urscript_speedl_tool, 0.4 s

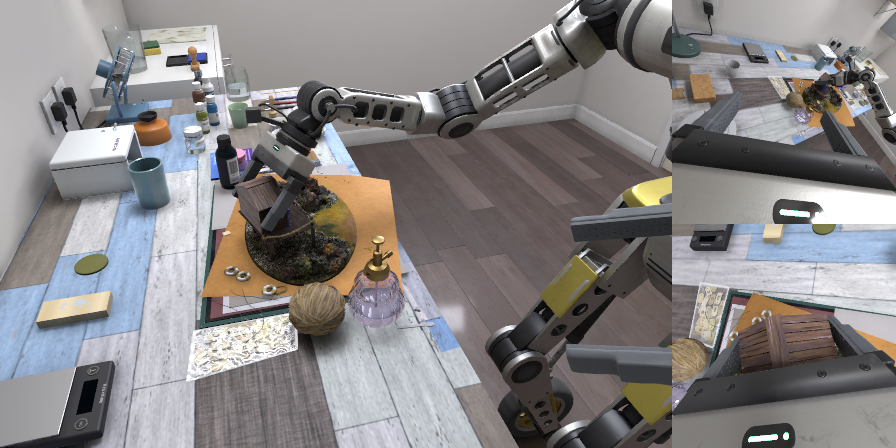R -151 437 680, -56 74 -37, -55 0 84, 110. L 181 243 259, -83 39 40, 34 -21 92, 110. Camera 530, -1 57 82, 100 2 0

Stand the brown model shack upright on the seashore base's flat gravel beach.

speedl(in_tool([0.001, 0.000, -0.099, 0.00, 0.00, 0.00]), a=5) # right
rq_move(0) # right
speedl(in_tool([0.000, 0.000, 0.000, 0.00, 0.00, 0.00]), a=5) # left
rq_move(0) # left
